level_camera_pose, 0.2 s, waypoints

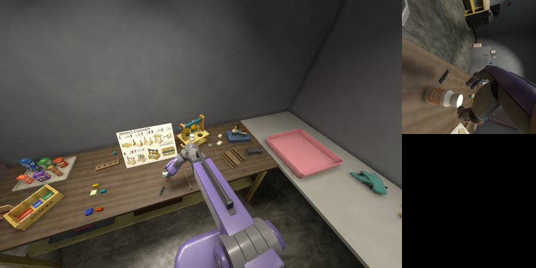R -211 758 471, -62 74 26, -38 0 -92, 52, tips 15 14 122, 23 81 123, 6 81 123, -8 31 78, -18 32 70. Base. Camera 897, 0 67 74, 100 0 0
R447689368438574526462500408052t500500500i500500500m500500500r500500500l500500500 B500500500

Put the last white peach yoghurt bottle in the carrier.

R445692369438574526462500408052
